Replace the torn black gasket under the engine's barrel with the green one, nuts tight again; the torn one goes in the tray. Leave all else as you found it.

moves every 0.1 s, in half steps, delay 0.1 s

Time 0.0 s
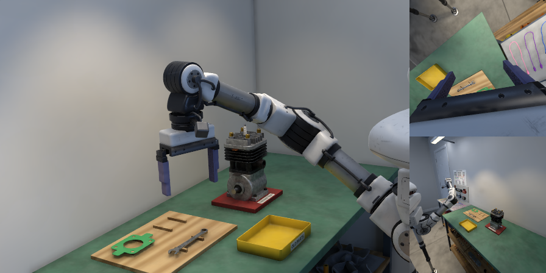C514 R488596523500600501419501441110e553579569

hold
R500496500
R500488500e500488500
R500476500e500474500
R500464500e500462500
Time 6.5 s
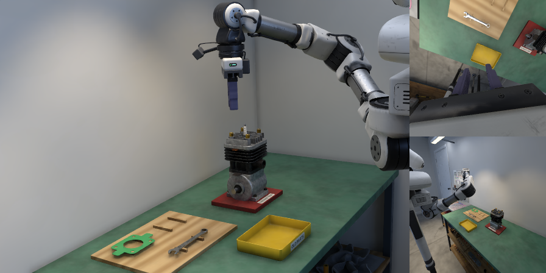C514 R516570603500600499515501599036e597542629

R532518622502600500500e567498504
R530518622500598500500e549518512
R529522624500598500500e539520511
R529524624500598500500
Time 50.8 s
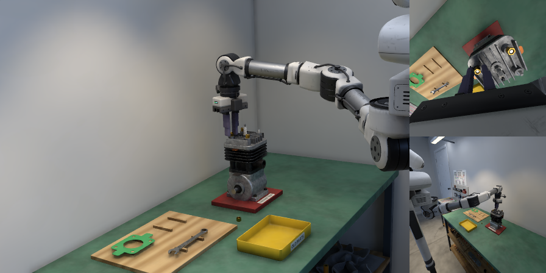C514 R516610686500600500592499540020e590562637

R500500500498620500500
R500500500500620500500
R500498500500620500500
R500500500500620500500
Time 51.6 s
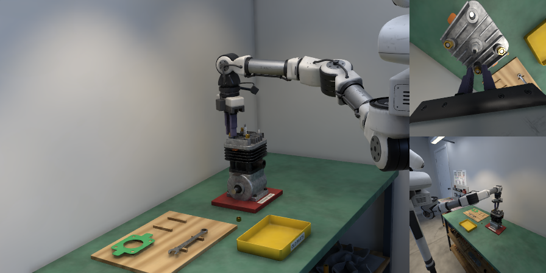C514 R516610686500600500524500403020e590558635

R500500500500528500500
hold
hold
hold
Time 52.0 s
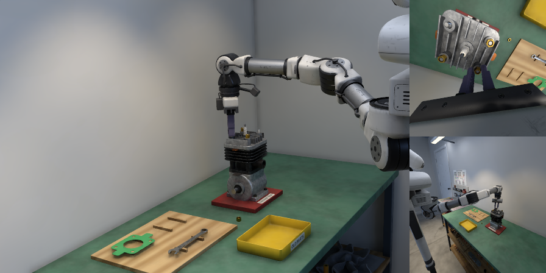C514 R516610686500600500502500400012e590558635

hold
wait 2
R500500500500452500500
R500500500500404500500
R500500500502382500500
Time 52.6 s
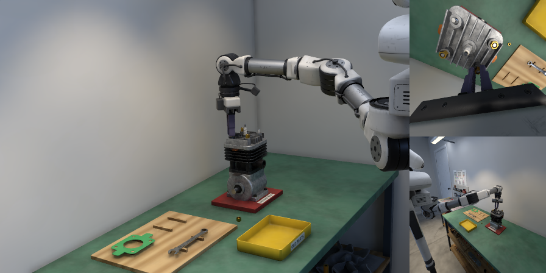C514 R516610686500600500536500407012e590559636

R500500500502380500500
R500500500500380500500
R500500500500380500500
R500500498500380500500
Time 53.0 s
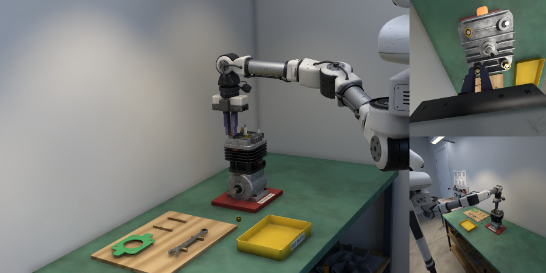C514 R516610686501600500595499467012e590561636

R500500498500382500500
R500500498500382500500
R500500500500380500500
R500500500502380500500
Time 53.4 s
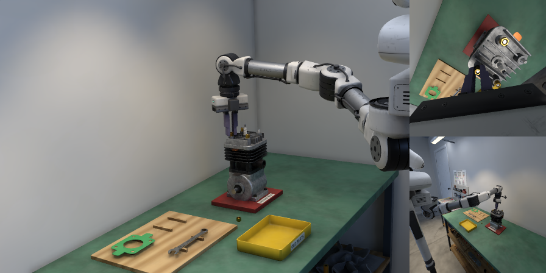C514 R516610686501600500586499551012e590563637

R500500500502380502500
R500500500500380500500
R500500500500380500500
R500500500500380500500
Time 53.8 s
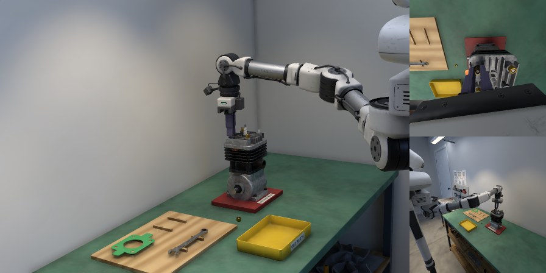C514 R516610686501600500516500599012e590565637

R500500500500382500500
R500500500500382500500
R500500500500380500500
R500500500500380500500
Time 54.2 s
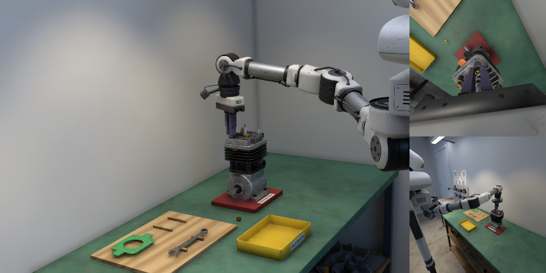C514 R516610686501600500435500576012e590566638

R500500500502380500500
R500500500502380500500
R500500500500380500500
R500500500500380500500
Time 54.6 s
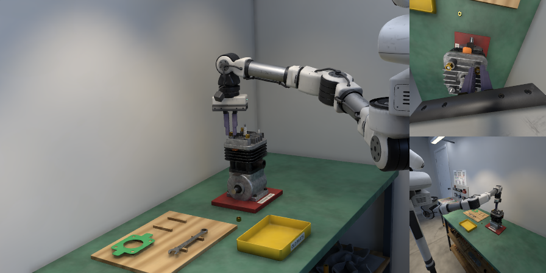C514 R516610686501600500400501499012e590567638

R500500500500388500510
R500500500500430500508
R500500500500474500500
hold
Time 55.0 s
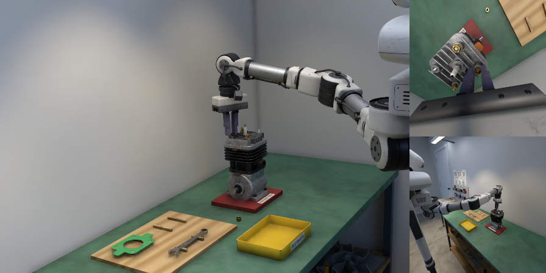C514 R516610686501600500415500448022e590568638

R500500500500508500500
R500500500500548500500
R500500500500592500500
R500500500500616500500
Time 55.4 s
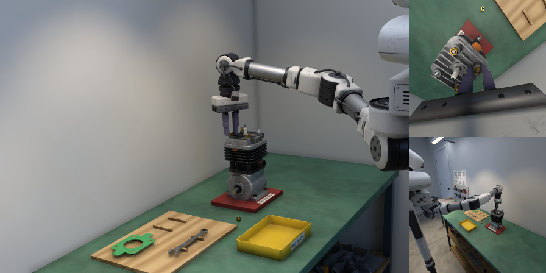C514 R516610686501600500402501479020e590568638

R500500500500620500500
R500500500500620500500
R500500500500618500500
R500498500500618502500
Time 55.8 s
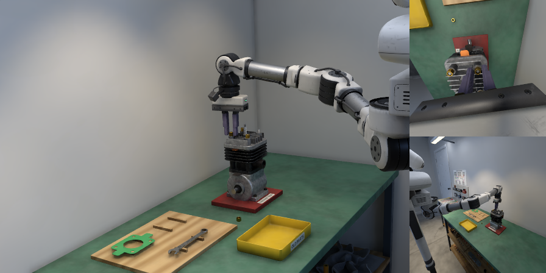C514 R516610686501600500421501561020e590566638

R500498500500620502500
R500500500498620500500
R500502500498620500500
R500500500500620500500
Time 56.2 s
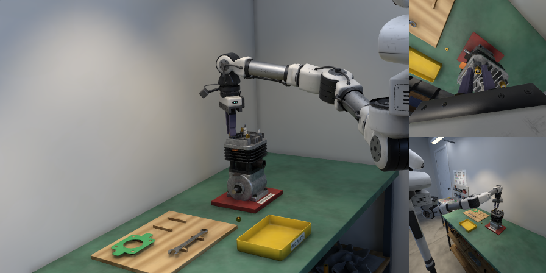C514 R516610686500600500496500600020e590565638

R500500500500620500500
R500500500500620500500
R500500500500620500500
R500498500500618500500
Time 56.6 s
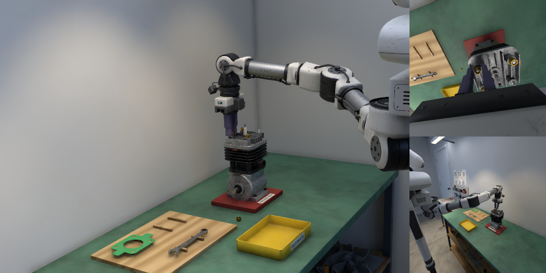C514 R516610686501600500574499567020e590563637

R500500500498618500500
R500500500498620500500
R500500500500620500500
R500500500500620500500
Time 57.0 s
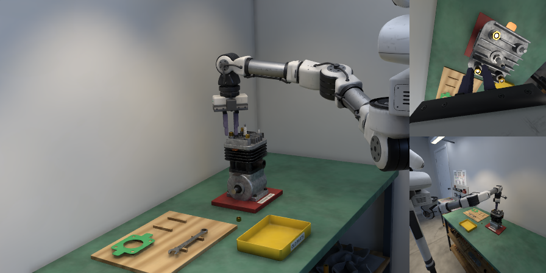C514 R516610686500600500599500486020e590561637

R500500500500620500500
R500500500500620500500
R500500500500618500500
R500500500498618500500
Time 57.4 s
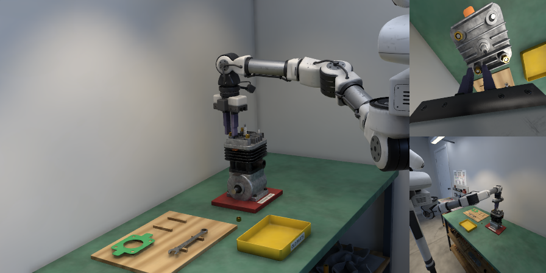C514 R516610686500600500553500415020e590559636

R500500500498612500480
R500500500500572500500
R500500500500528500500
hold
